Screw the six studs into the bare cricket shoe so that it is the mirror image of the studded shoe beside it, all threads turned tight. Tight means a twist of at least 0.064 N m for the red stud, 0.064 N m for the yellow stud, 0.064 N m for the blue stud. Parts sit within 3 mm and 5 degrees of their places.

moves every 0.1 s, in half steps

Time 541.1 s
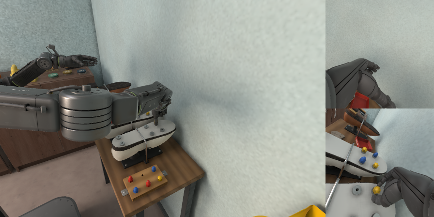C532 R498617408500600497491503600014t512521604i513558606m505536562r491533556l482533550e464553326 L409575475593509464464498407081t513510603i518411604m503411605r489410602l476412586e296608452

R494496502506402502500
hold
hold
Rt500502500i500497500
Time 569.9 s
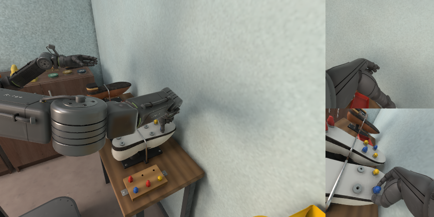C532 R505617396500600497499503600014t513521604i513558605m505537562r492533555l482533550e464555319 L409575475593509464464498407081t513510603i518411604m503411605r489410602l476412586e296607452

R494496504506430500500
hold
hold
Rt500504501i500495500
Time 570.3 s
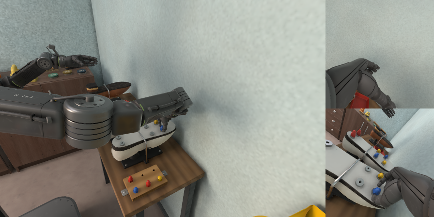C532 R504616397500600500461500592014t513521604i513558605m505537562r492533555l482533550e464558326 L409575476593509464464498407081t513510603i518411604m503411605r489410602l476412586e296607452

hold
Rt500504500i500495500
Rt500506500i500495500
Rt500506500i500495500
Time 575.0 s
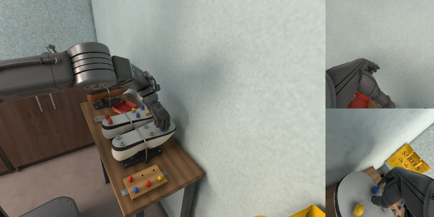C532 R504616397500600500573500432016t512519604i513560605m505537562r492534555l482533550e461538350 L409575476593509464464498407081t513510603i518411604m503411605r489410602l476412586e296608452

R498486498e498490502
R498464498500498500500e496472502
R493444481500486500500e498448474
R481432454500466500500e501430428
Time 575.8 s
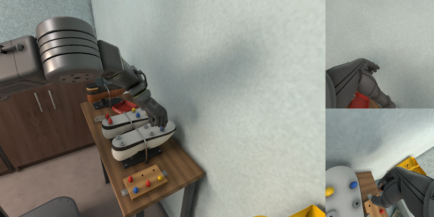C532 R499605382501600500594499466016t512519604i513560605m505537562r492534555l482533550e461524325 L409575476593509464464498407081t513510603i518411604m503411605r489410602l476412586e296607452

R440502371500396502500e451594246
R439504373502396502500e415628247
R443516373502396500500e383638270
R447532378502396498500e362626309
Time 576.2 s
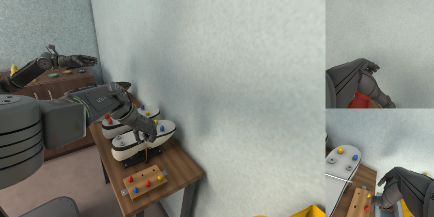C532 R490605364499600500599501515016t512519604i513560605m505537562r492534555l482533550e450540285 L409575475593509464464498407081t513510603i518411604m503411605r489410602l476412586e296608452

R454560390500396498500e370592360
R463588409500396498500e402552414
R475608434500406498500e451516460
R489612459500422498500
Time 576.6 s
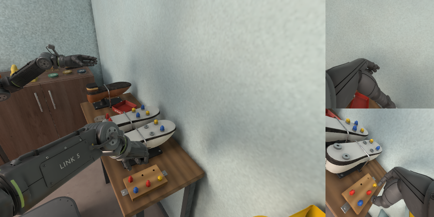C532 R482618346499600500570501572016t512519604i513560605m505537562r492534555l482533550e433552267 L409575475593509464464498407081t513510603i518411604m503411605r489410602l476412586e297607452

R496600480500444498500
R499576492500466498500
R498550498
hold
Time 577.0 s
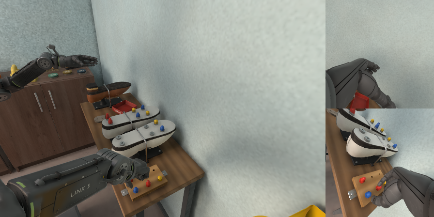C532 R482632344500600500550500587016t512519604i513560605m505537562r492534555l482533550e436551269 L409575475593509464464498407081t513510603i518411604m503411605r489410602l476412586e297608452

hold
hold
R498500500
hold
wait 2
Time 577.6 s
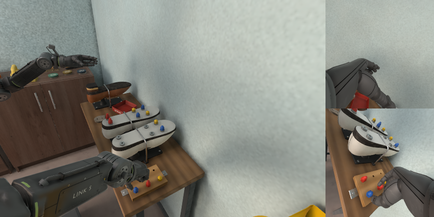C532 R482633344500600500549500587016t512519604i513560605m505537562r492534555l482533550e437551270 L409575475593509464464498407081t513510603i518411604m503411605r489410602l476412586e297608452

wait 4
R498514502500502500500
R498530502
R498542502500504500500
R498544500t501502500i500498500
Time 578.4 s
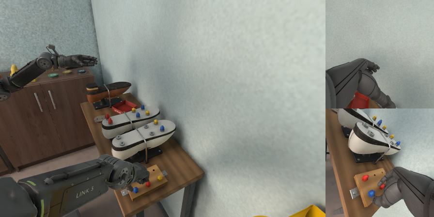C532 R482636344500600500550500587016t512519604i513560605m505537562r492534555l482533550e439552272 L409575475593509464464498407081t513510603i518411604m503411605r489410602l476412586e297608452

R498536500
R498528500t501507499i501494499m500500498r500500498l500500498
R498516500500498498500t500503500i500496500m499500500r500499500l500500501
R498508500500496498500t500503500i500496500m500500501l500500501
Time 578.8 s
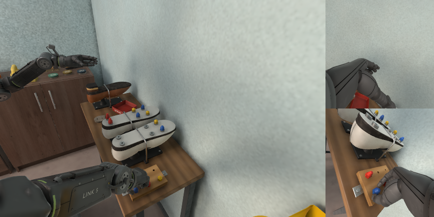C532 R482643344500600500551500586009t513524604i513555605m505536561r492534554l482533549e442552274 L409575475593509464464498407081t513510603i518411604m503411605r489410602l476412586e297608452

R498502500500494500500t499502501m500500501r500500501l500500501
R498498500500494500500i500496500
R498490500t500503500i500496500
R498478500t500504500i500496500
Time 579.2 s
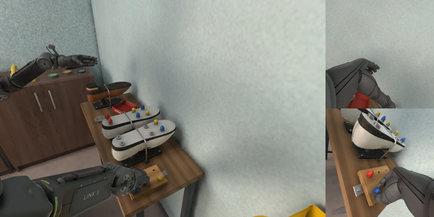C532 R482643344500600500548500588007t512525605i513553605m505536562r492534555l482533550e442552274 L409575475593509464464498407081t513510603i518411604m503411605r489410602l476412586e297608452

R498456500500496500500t500504499i500498499
R498432500500492500500t501508498i501494498m500500498r500500498l501500498
R500402500500476500500t501509497i501492497m500500497
R498378502500460500500t501509497i501491497r500500497
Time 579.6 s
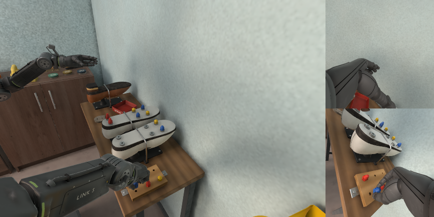C532 R482636344500600500546500589005t513527604i513552605m505537561r492534554l482533549e438551270 L409575475593509464464498407081t513510603i518411604m503411605r489410602l476412586e297608452

R499362514500444500500m500500497l501500498
R498360532502434500500m500500497r500500498
R501376562502428500500r500500498l500500498
R503398592502428502500
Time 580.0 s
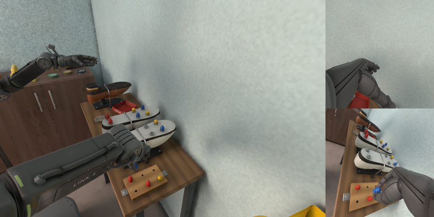C532 R483613348501600500514500599004t513527604i513552605m505537557r492534552l483533547e437550269 L409575475593509464464498407081t513510603i518411604m503411605r489410602l476412586e297608452

R507432619500428502500m500500497r500500498l500500498
R508460635500428500500
R509482643500428500500r500500498l500501498
R509494645500428500500m500500498r500501498
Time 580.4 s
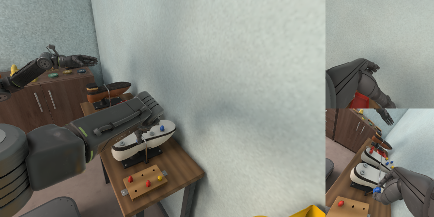C532 R485604368500600499473501596004t513527604i513552605m505537555r492533550l482533545e452546287 L409575475593509464464498407081t513510603i518411604m503411605r489410602l476412586e297608452

R509496647500430500500
R507500645502432498500
R506506637502444498500
R505516621502458498500
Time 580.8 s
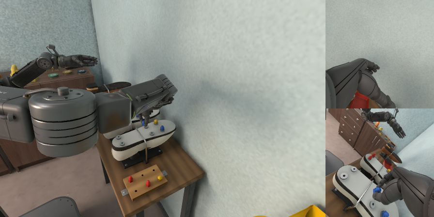C532 R486604388500600499443500582004t513527604i513552605m506537553r492534548l482534544e463547313 L409575475593509464464498407081t513510603i518411604m503411605r489410602l476412586e297608452

R501524586m500501499r500501499l500501499
R500528550
R498520520
hold
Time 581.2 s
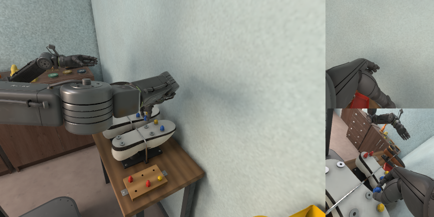C532 R487608402500600500432500573005t513527604i513552605m506538552r492535547l482535543e465550327 L409575476593509464464498407081t513510603i518411604m503411605r489410602l476412586e296608452

R500504498
R500502498500498500500
hold
hold
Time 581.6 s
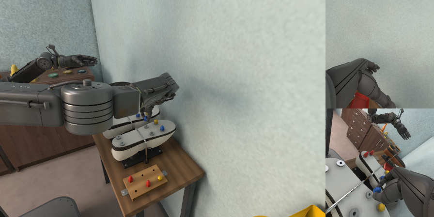C532 R487609402500600500431500573005t513527604i513552605m506538552r492535547l482535543e465550328 L409575475593509464464498407081t513510603i518411604m503411605r489410602l476412586e296608452

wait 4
R498498498
hold
hold
R498514496t500511497i502489497r499501499
R498526496500502500500e501508508
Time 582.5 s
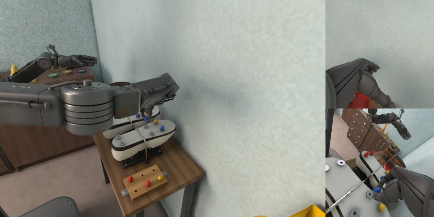C532 R487610402500600500431500573005t512527604i513552605m506538552r492536547l482535543e465550328 L409575475593509464464498407081t513510603i518411604m503411605r489410602l476412586e296608452

R498534496
R498532498i502488496
R498526500
R498520500
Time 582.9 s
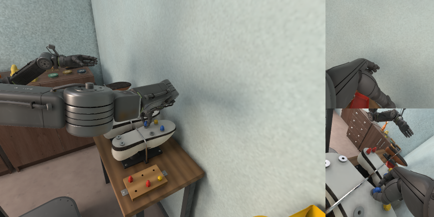C532 R487615402500600500432500573005t511527604i514552605m506538552r491536547l482535543e464552328 L409575476593509464464498407081t513510603i518411604m503411605r489410602l476412586e296608452

R498510500500506500500
R498504498500518500500
R498502498500556498500t502512496i501490496
R498502498500596498500e498468428
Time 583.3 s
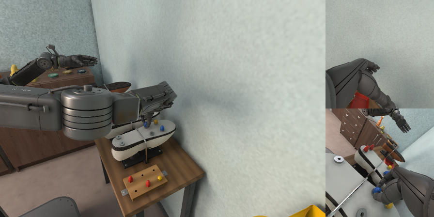C532 R487616402500600499444501583005t511527604i514551605m506538552r491536547l482535543e464553326 L409575476593509464464498407081t513510603i518411604m503411605r489410602l476412586e296608452

R498502498500620498500
R498500498502626500500
R498502500504618500500
R498500500504608500500e494428496
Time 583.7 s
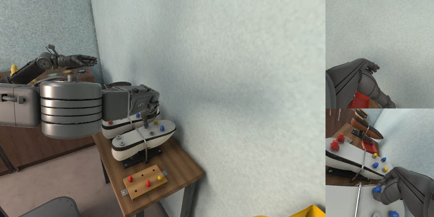C532 R487616402501600498500502600004t512528604i513552605m506538552r491536547l482535543e463544316 L409575475593509464464498407081t513510603i518411604m503411605r489410602l476412586e296608452

R496500500504598500500e496454500
R494502500504598500500e499500492
R498502498502612500500
R500500498502632498500t504510497
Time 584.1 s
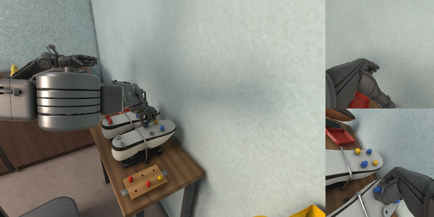C532 R487616402499600498553502585004t510529603i513553605m506538552r491536547l482535543e463540315 L409575476593509464464498407081t513510603i518411604m503411605r489410602l476412586e297608452

R502500500502646496500
R502500500502646494500e510520585
R500500500502622496500 Le500498502
R500500498500590496500e502496576
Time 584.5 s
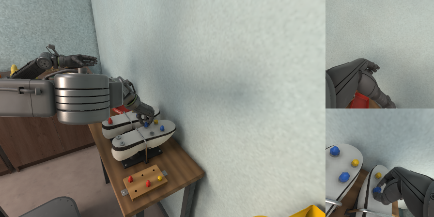C532 R487616402499600500597501525004t512528604i513552605m506538552r491536547l482535543e464544325 L409575476593509464464498407081t513510603i518411604m503411605r489410602l476412586e296607451

R498500498500554498500
hold
hold
hold
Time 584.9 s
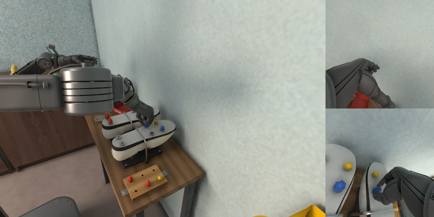C532 R487616402500600500600500502004t512528604i513552605m506538552r491536547l482535543e464543331 L409575476593509464464498407081t513510603i518411604m503411605r489410602l476412586e296607452

hold
R498500498500504500500t502507498i501492498e499496512
Rt500502500i500498500e499490510
R498498498500492500500t500499500i500501500
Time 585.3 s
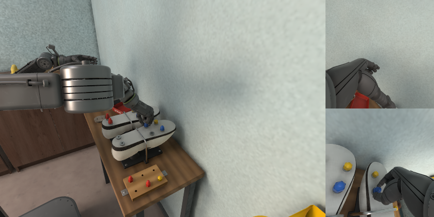C532 R487616402500600500600500501005t512527604i513553605m506538552r491536547l482535543e464542332 L409575476593509464464498407081t513510603i518411604m503411605r489410602l476412586e296607452

R498498498500470500500t500498500i500501500
R498498496500428500500t500498500i500502500e498488446
R498498496500392500500t500497500i500502500
R498496496500366500500
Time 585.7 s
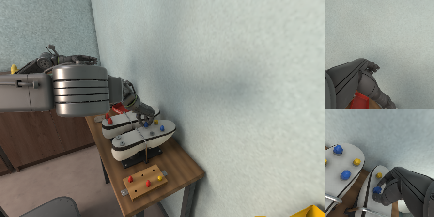C532 R487616402499600499592501539009t512525604i513556605m506538552r491536547l482535543e464540325 L409575476593509464464498407081t513510603i518411604m503411605r489410602l476412586e296608452

R498496498500358500500e492504421
R498498498502366500500
R500496500504380500500e495500465
R502494500504392498500i500498499e498524478
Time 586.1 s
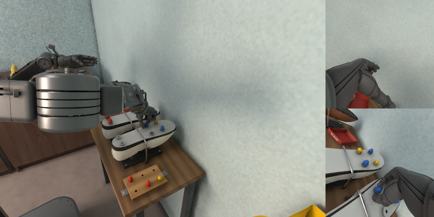C532 R486617402499600498550503587011t512524604i513557605m506538552r491536547l482535543e463540315 L409575475593509464464498407081t513510603i518411604m503411605r489410602l476412586e296607452

R504494502504394498500e501558486
R502496502504390500500e502584500 Le504504500
R500496500504384500500t501504501i500498501m500499510r500498509l501498507
R498496500504380502500t501504500
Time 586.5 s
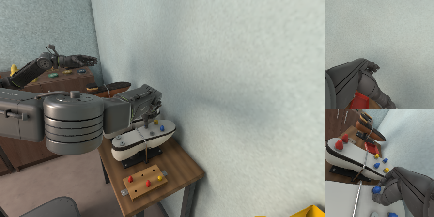C532 R487616402501600498485502599008t512525605i513556605m506536557r491534551l482533546e463550315 L409575475593509464464498407081t513510603i518411604m503411605r489410602l476412586e297608452

R496496500506392502500t501504500i500503501
R494496502504422502500t500503499i500498499
R494498500504452500500t500509497i501491497m500500499r500500499l500500499
R496498500502474500500t501515495i502484495m500500497r500500497l500500498
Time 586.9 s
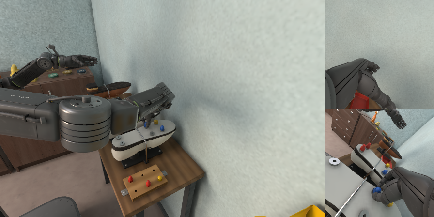C532 R487616402500600500445500584005t513527604i513553604m506537561r491534555l482533549e464556322 L409575475593509464464498407081t513510603i518411604m503411605r489410602l476412586e297608452

R498498500500502498500t502517494i503485495l501500498
R498498500498552498500t502517494m500500497r500500498l501500498e499482466
R498498500498598498500m500500497r500500498l501500498
R498498498500622498500r500500498
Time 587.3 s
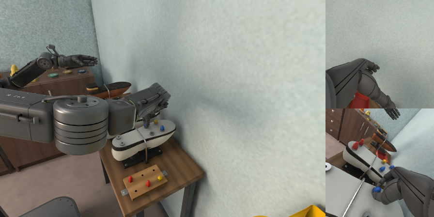C532 R487616402501600498471502596004t513528604i515552604m506537557r491534552l483533547e464554319 L409575475593509464464498407081t513510603i518411604m503411605r489410602l476412586e296608452

R496498498502624500500m500500497r500500498l500500498
R496498500504620500500
R496498500504616500500i501485495m500500498r500500498l500500498
R496498500504618500500m500500498r500501498l500501498
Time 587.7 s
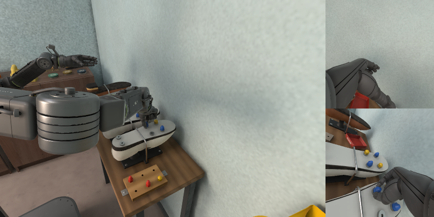C532 R487616402500600498536502593003t512529604i515553605m506537555r492534550l482533545e463547312 L409575476593509464464498407081t513510603i518411604m503411605r489410602l476412586e297608452

R498498500504628498500
R500498500502640498500t504515495m500501498r500501498
R500498500502648496500e512512579
R500498500502642496500e512492599
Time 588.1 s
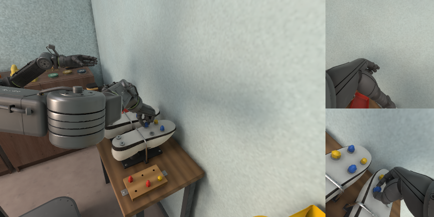C532 R487616402499600500590501544003t512529604i514553605m506538553r492535548l482534544e464549317 L409575475593509464464498407081t513510603i518411604m503411605r489410602l476412586e297608452

R500498500500612496500e505478593
R500498498500576498500t502510497i500490497r500501500l500501500e502470572
R500498498498544498500t501503499i500498499r500501500l500501500
Rt500500499i500501500r500499500l500499500e500478532
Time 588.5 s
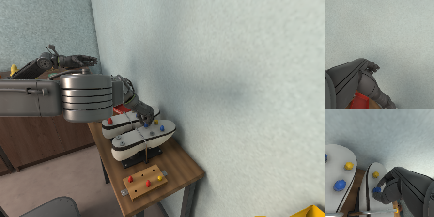C532 R487616402500600501600500504005t513528604i514553605m506538553r492535548l482534543e465545329 L409575476593509464464498407081t513510603i518411604m503411605r489410602l476412586e297608452

R498498496498494500500t500499500i501502500r500499500l500499500e499480510
R498498496500464500500t500499500i501503500e499484482
R498500498500420500500t500499500i500503500
R498498498500386502500t500498499i500503500
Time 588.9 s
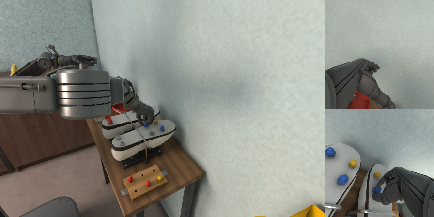C532 R487616402500600500598500517008t512526604i515556605m506538553r492534548l482533543e464543327 L409575476593509464464498407081t513510603i518411604m503411605r489410602l476412586e296607451

R498500498500362502500t500496500i499501500m500499502r500500501l501500501
R498498496500356500500t500496500m500499503l500500502
R498498496502366500500m500499506r500500505e491476457
R500494498504382498500t500498500i499500500l500500502
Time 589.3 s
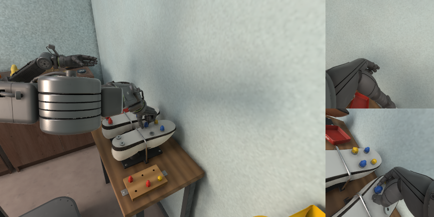C532 R486617402499600497560503580012t512522604i514557605m506537556r492534550l482533545e463541316 L409575475593509464464498407081t513510603i518411604m503411605r489410602l476412586e296607451

R504494502504394498500m500500505r500499503l500500503e499514490
R506492502504396498500r500500502e501560490 Le502500500
R502496502504392500500r500500502e502582502
R500496498504382502500t500504500i499497500m500500502r500500503l501499503
